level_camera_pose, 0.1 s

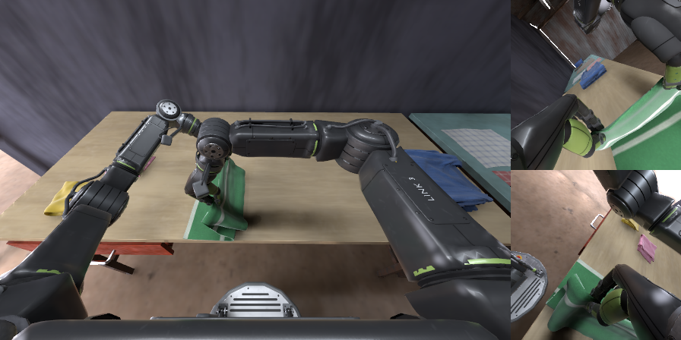R -122 431 255, 30 96 -2, -95 30 5, 1, tips 15 33 124, 21 48 125, 4 50 124, -13 47 122, -28 49 110. L -103 429 442, 30 95 -1, -95 30 6, 1, tips 16 -31 123, 21 -47 124, 6 -46 125, -13 -47 122, -28 -49 109. Base. Head 0 49. Camera 1359, 0 75 66, 100 0 0
R470608314530596498405530505001t500500500i500500500m500500500r500500500l500500500 L474607360530595499405530506001t500500500i500500500m500500500r500500500l500500500 B500500500 E500500

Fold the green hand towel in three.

R466611314533594499406533504000t504532486i498482491m501493496r500501500 L470611361534594499406534505000t503470487i498517491m499508495r500499500
